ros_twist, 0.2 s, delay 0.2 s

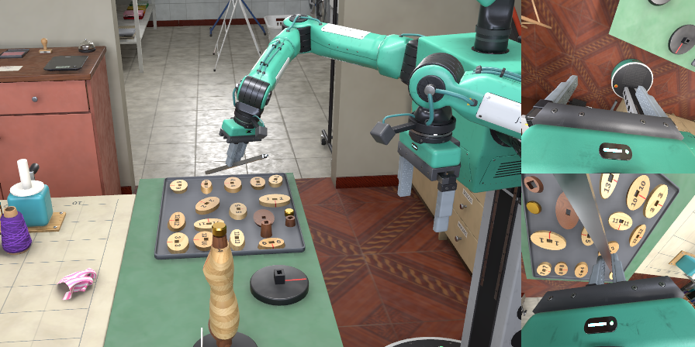R 587 -302 1006, 26 -13 -96, 91 37 20, 13. L 431 416 1227, 0 0 -100, 0 -100 0, 110. Base. Camera 906 1200 1714, -23 -87 -44, -97 26 -1

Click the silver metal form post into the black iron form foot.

right_twist: {linear: {x: -0.022, y: 0.152, z: 0.045}, angular: {x: 0.45, y: 0.00, z: -0.85}}
right_gripper: {position: 0.000}
left_twist: {linear: {x: 0.000, y: 0.000, z: 0.000}, angular: {x: 0.00, y: 0.00, z: 0.00}}
left_gripper: {position: 0.110}
cmd_vel: {linear: {x: 0.000, y: 0.000}, angular: {z: 0.00}}
